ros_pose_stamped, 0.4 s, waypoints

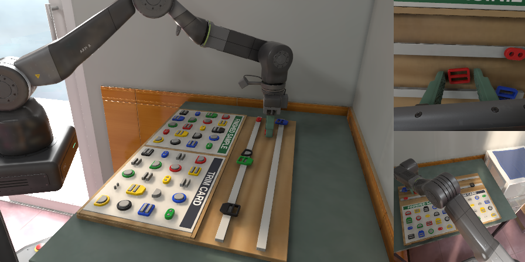R 775 -22 23, 0 0 -100, 33 94 0, 45. Camera 430 -854 439, 13 89 -43, 99 -15 -2
pose: {position: {x: 0.7751, y: -0.0216, z: 0.0229}, orientation: {x: -0.166, y: -0.986, z: 0.002, w: 0.000}}
gripper: {position: 0.0449}

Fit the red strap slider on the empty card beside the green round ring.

pose: {position: {x: 0.7752, y: -0.0217, z: 0.0231}, orientation: {x: -0.174, y: -0.985, z: 0.001, w: 0.000}}
gripper: {position: 0.0249}
